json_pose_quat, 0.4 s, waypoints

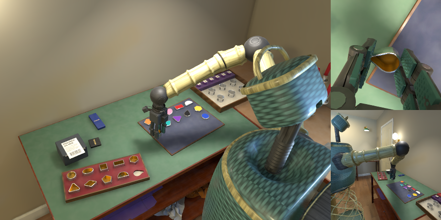R 689 -156 90, 0 0 -100, 19 -98 0, 41. Camera -117 576 1156, 55 -53 -65, -67 -74 4
{"arm": {"position": [0.689, -0.156, 0.090], "rotation": [0.001, -0.996, -0.093, 0.000], "gripper": 0.041}}

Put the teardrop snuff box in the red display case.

{"arm": {"position": [0.674, -0.118, 0.096], "rotation": [0.000, -0.936, -0.353, 0.001], "gripper": 0.035}}
